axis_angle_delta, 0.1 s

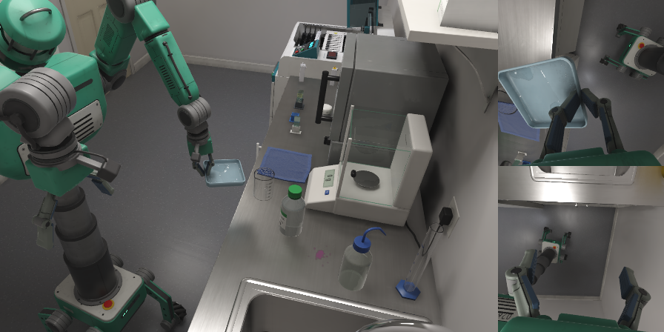R 530 -334 436, 0 0 -100, 0 -100 0, 116. L 457 184 139, 8 4 -100, -81 -58 -8, 3. Base. Camera 967 -628 897, -32 73 -61, 91 42 2

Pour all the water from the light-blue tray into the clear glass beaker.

right position: 0.0 0.0 0.0; rotation: -1.00 0.08 -0.04 0.1
left position: 0.3 0.0 0.0; rotation: 0.62 -0.78 -0.02 0.1; gripper: 0.0
